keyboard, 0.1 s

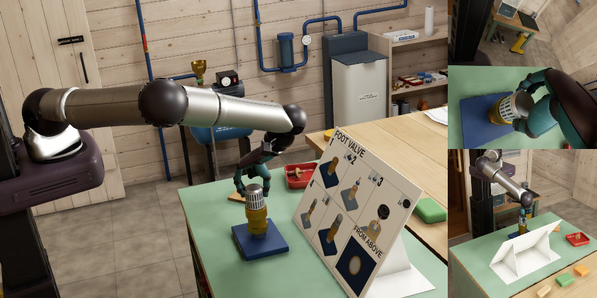R 5 647 1219, 0 100 -1, -89 0 46, 41, tips 9 18 124, 26 74 125, 6 75 125, -10 43 56, -22 42 51. Camera 805, -5 39 92, 99 12 0

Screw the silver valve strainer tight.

> r1 z4 thumb 0 -2 0 index 0 2 0 middle 0 2 0
